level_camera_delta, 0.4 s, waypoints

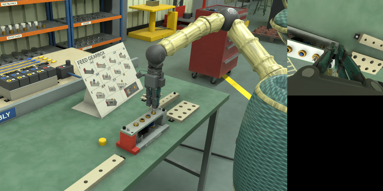R 69 593 1156, 0 100 0, 56 0 83, 11. Base. Camera 1527, 2 44 90, 100 -4 0

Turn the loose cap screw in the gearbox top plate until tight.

R514500508502597500489 B500500500
